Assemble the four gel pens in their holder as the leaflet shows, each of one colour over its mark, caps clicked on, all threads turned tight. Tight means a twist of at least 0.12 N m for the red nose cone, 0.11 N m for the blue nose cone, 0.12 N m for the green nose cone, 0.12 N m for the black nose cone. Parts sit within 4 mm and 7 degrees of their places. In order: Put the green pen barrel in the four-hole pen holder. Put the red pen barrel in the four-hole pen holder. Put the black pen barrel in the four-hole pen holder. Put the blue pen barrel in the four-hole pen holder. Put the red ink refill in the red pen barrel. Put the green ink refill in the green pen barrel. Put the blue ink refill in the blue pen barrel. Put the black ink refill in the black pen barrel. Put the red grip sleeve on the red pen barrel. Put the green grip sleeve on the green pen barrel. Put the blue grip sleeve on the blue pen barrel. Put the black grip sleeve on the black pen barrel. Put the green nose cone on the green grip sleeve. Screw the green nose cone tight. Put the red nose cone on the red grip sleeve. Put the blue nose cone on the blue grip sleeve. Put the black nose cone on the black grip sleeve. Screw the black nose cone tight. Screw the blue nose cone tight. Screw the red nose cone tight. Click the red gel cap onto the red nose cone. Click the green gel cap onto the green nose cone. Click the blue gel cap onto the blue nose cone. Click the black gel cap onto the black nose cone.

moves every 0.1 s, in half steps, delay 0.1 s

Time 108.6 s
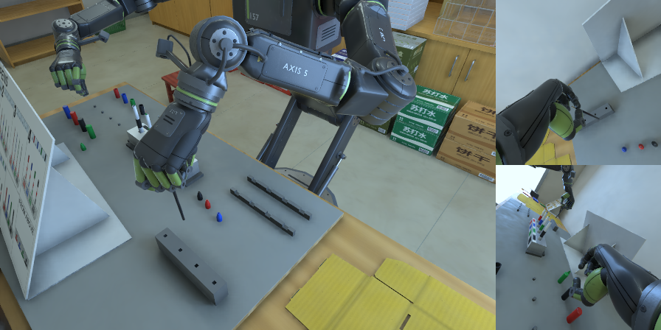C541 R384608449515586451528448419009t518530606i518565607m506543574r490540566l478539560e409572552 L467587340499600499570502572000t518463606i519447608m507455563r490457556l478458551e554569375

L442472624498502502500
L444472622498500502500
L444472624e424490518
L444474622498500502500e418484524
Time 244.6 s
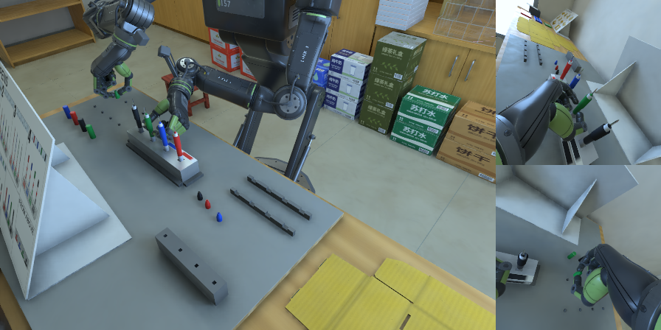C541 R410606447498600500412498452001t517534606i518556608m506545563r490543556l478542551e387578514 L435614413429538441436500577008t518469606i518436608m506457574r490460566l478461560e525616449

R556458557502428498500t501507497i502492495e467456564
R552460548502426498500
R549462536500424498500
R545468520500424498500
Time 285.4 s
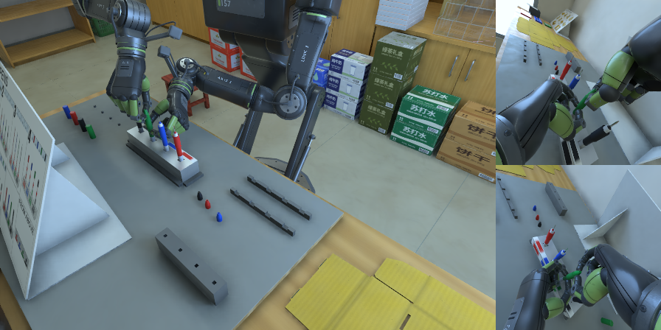C541 R434604413503600503473504404000t517535606i520556608m507544563r490541556l478541551e391557494 L435614412429538441436500577000t518464606i518443608m506454562r490457556l478458550e525616448

R502500502502562504500
hold
hold
hold
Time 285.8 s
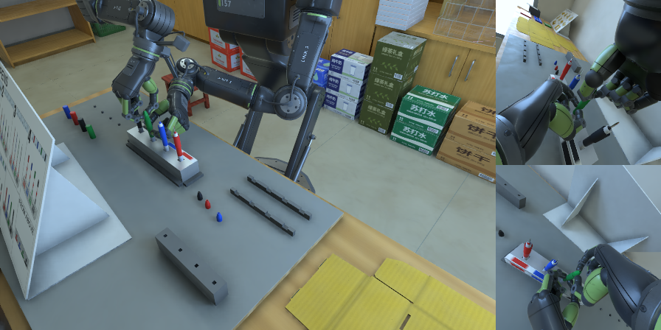C541 R435604413503600502433503426001t517535606i520556608m507545563r490542556l478542551e398558487 L435614412429538441436500577000t518464606i518443608m506454562r490457556l478458550e525616448

R500498502500500500500
hold
hold
hold
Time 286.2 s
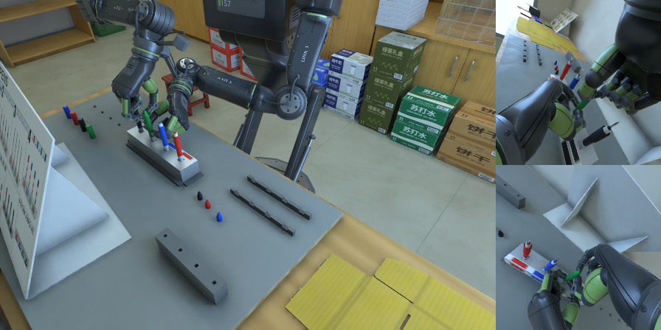C541 R435604414503600501433503426001t517535606i520556608m507545563r490542556l478542551e397558487 L435614412429538441436500577000t518464606i518443608m506454562r490457556l478458550e525616448

R502498502500500500500
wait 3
Rt502507497i500493496r500501500
R502498500502500500500t501502499i500498499
R502500500504500502500t500499500i500501500r500499500
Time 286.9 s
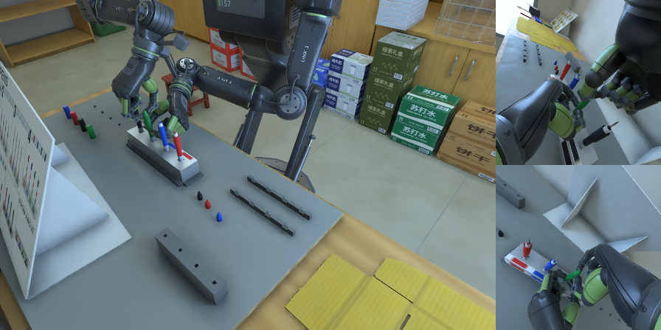C541 R435604414503600501433503426001t517535606i519556608m507545563r490542556l478542551e397558487 L435614412429538441436500577000t518464606i519443608m506454562r490457556l478458550e525616448

R502500500t500496500i500503500r500499500
Rt500494502i500505500
Rt500495500i499508499m500499505r500500503l501498502
Rt501498500i499505500m500499506r500499504l501498505 Lt500492496i502511493
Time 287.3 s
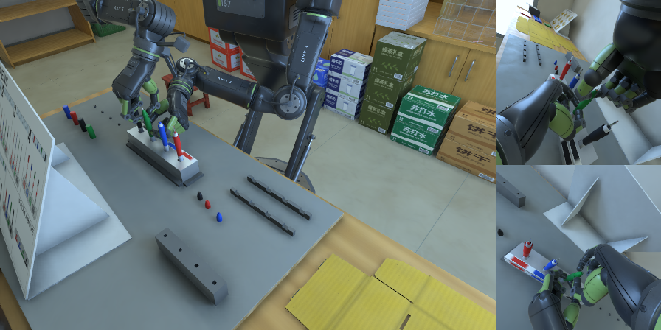C541 R435604413502600503433504426007t517530607i519560608m507545563r490541556l478541551e398558486 L435614413429538441437500577000t518464606i519443608m506454562r490457556l478458550e525616449

Rt501502499i499502500m500500506r500499507l500499504 Lt501490495i503512492
Rm499500506l500499503 Li503513492
Rm499500505r500500504l500500503
Rm500500504r500500502l500500503
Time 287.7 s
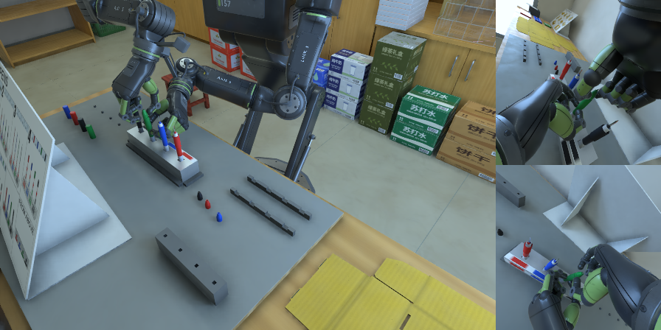C541 R435604413502600503433504426008t518530606i518563608m506544571r490540563l478539556e398558486 L435614413429538441436500577000t518464606i518444608m506454562r490457556l478458550e525616449

Rr500500502l500501503
Rm500500501l501500502
Rr500500501
hold
R502498500500494500500 Lt501487492i503515489m500501501l501500501
R504498498502458500500 Lt503478486i505522483r500500501
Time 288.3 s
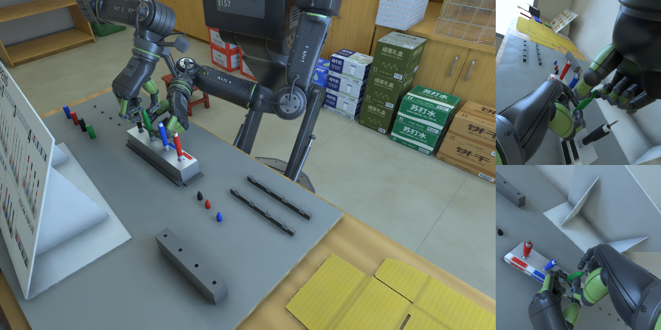C541 R435604413502600503433504426008t518531606i518563608m506544574r490540566l479539559e398558486 L435614413429538441436500577000t518464606i518444608m506454562r490457556l478458550e525616449

R506498496504420502500 Lt503475482i506524479
R504498496502402500500e460492547 Lt503477485i505523482r500500499
R504498498500398496500 Lt502481489i504520486m500499498r500499498l500499498
R502496500500402494500 Lt501486492i503516489
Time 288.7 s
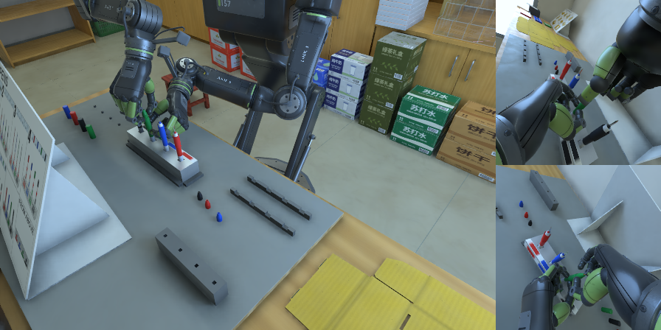C541 R435604413499600506475505403008t518531606i518563608m506544574r490540566l479539559e393557492 L435614413429538441436500577000t518464606i519444608m506455563r490457556l478458551e525616449

R500496500498408494500e484494521 Lt502484491i504517488l500500499
R502496498498412494500 Lt502481488i504519485m500500501l500501501
R502496498498414494500 Lt503479486i505521483r500501501
R504496498501414492500t499500500 Lt503476483i506524480
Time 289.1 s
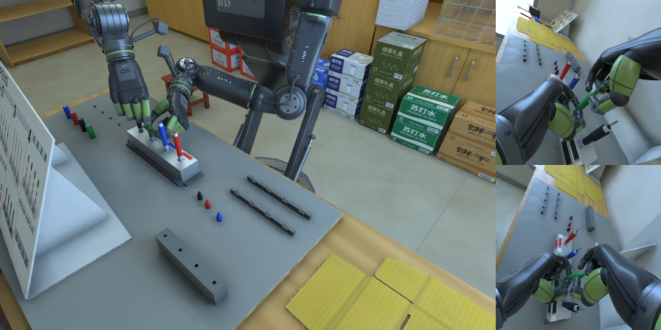C541 R435604413498600505542506410008t518531606i518563608m506544574r490540566l479539559e389556497 L435614413429538441436500577000t518464607i519444608m506454561r490456555l478458550e525616448

R502498498500410494500 Lt504474481i507525478
R504498498500404494500t499501500 Ll501500500
R506498500500400494500t499501500
R508496503500410494500e565490433 Li507526478
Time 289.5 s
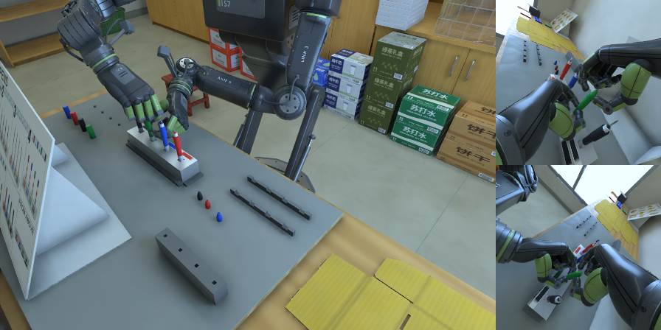C541 R435605412498600505589504455008t517530607i518563608m506544574r490540566l479539559e396560489 L435614413429538441436500577000t518464607i518444608m506454562r490457556l478458551e525616448

R506496502500448496500e541484457
R504496502500482498500
hold
hold
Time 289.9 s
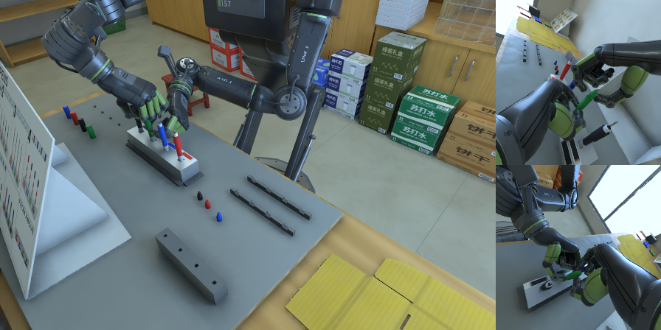C541 R436605412500600504600501495008t517531607i518563608m506544574r490540566l479539559e404559481 L435614413429538441437500577000t518464607i518444608m506454562r490457556l478458551e525616449

hold
Rt501501499
hold
hold
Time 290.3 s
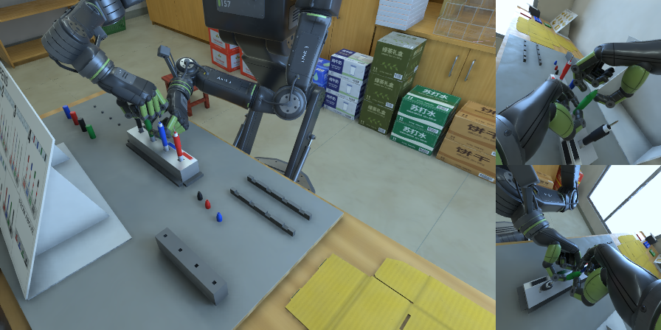C541 R436605412500600504600501495008t517531607i518563608m506544574r490540566l479539559e404559481 L435614413429538441436500577000t518464607i518444608m506454562r490457556l478458551e525616449

R498498506498500498500
R495498508494500494500i500496500
R495498508492500493500t501500500i500495500
R498498504496500498500t500499501i500495500
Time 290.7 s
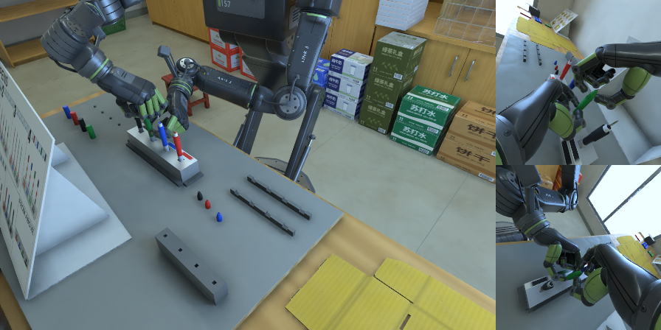C541 R436605413502600503600498495007t517531606i518563608m506544574r490540566l479539559e403560482 L435614413429538441437500577000t518464607i518444608m506454562r490457556l478458551e525616449

Ri501495500
Ri501495500
R502498502t500502499i500498499
Rt501511495i501492494m500500498r500500498l500500499
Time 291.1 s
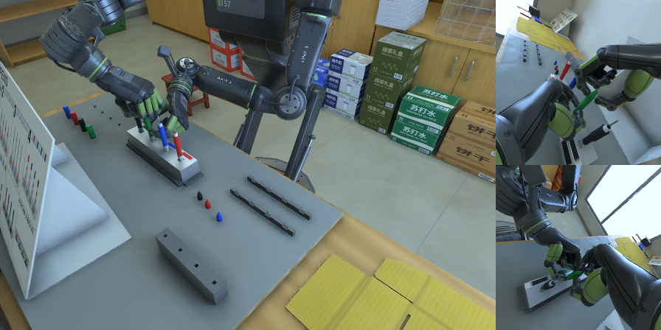C541 R436604413503600501600497495005t518530607i519557609m506544574r490540566l479539559e402560483 L435614413429538441437500577000t518464607i519444608m506454562r490457556l478458551e525616449

Rt502520489i503484487m500500497r500500497l500500497
Rt504526483i506477481m500500497
Rt503525484m500500497r500500497l501500497
Rt503523485i505477483m500500497r500500497
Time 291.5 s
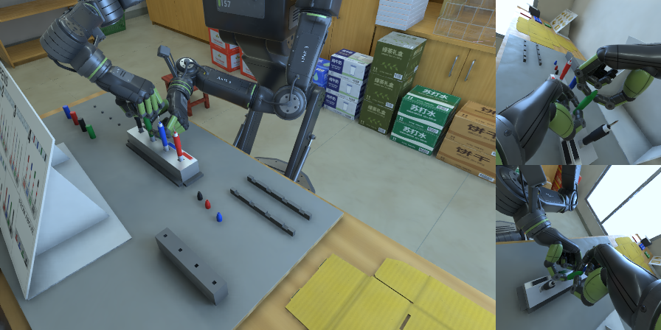C541 R436604413503600501600497495001t518534606i519556608m506544571r490540563l479539557e402560483 L435614413429538441436500577000t518464607i519444608m506454562r490457556l478458551e525616449

Rt502519488i504480486m500500497l501501498
Rt502515491i504483489m500500497r500500497l500500498
Rt502514492i503484490m500500497l500500498
Rt502517490i504482487m500500497r500501497l500500498
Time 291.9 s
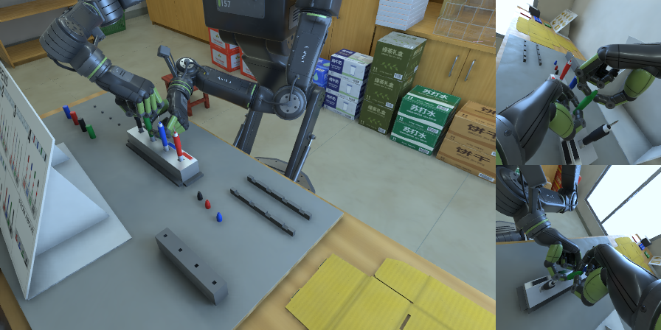C541 R436604413503600501600497495000t518535606i519556608m506544568r490540560l479540554e402560483 L435614413429538441436500577000t518464607i519444608m506454562r490457556l478458551e525616449

Rt503520487i505480484m500500497l500501498
Rt503522485i505478482r500501498
Rt504524483i506476480m500501498r500501499l500501499
Rt504525482i506475479l500501499
